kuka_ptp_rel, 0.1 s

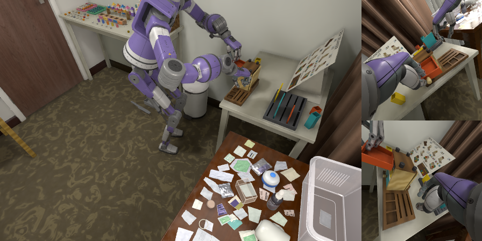R joints 84 64 -80 119 38 -40 42, 500 -162 873, 16 9 -98, 86 49 18, 17, tips 15 31 124, 24 63 125, 6 63 125, -10 40 66. L joints 53 41 -48 132 23 -72 37, 440 59 888, 16 -8 -98, -86 48 -18, 0, tips 15 -39 124, 23 -53 125, 6 -54 125, -10 -43 56. Torso joints 428. Base. Camera 428 -1124 1590, -19 65 -74, 97 24 -3

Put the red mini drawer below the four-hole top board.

R: GRIP(17.3)
L: PTP_REL {A1 -0.66, A2 0.18, A3 0.11, A4 -0.49, A5 -1.01, A6 1.73, A7 -0.09}
